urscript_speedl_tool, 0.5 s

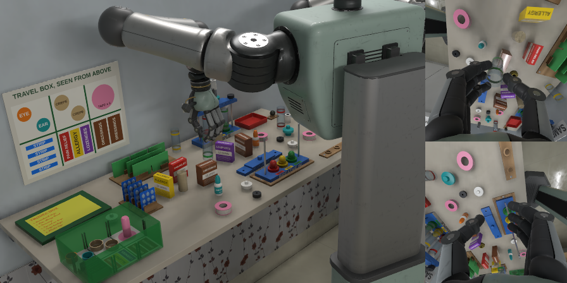R 252 665 1671, 0 100 -1, 50 -1 -86, 43, tips 0 -31 145, 23 29 147, 0 30 147, -23 29 147. L -62 671 1491, 3 100 -2, -80 4 60, 27, tips 0 20 144, 23 -16 145, 0 -24 147, -23 -16 145. Base. Camera 1759, -3 42 91, 100 6 0

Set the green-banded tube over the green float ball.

speedl(in_tool([0.134, -0.202, 0.054, 0.03, -0.24, 1.11]), a=5) # right
rq_move(168) # right
set_thumb([0.000, 0.000, 0.000]) # right
set_index([0.000, 0.000, 0.000]) # right
set_middle([0.000, 0.000, 0.000]) # right
set_ring([0.000, 0.000, 0.000]) # right
speedl(in_tool([-0.243, -0.088, 0.013, 0.01, 0.01, 0.16]), a=5) # left
rq_move(230) # left
set_thumb([0.000, 0.000, 0.000]) # left
set_index([0.000, 0.000, 0.000]) # left
set_middle([0.000, 0.000, 0.000]) # left
set_ring([0.000, 0.000, 0.000]) # left
set_base([0.000, 0.000, 0.000])
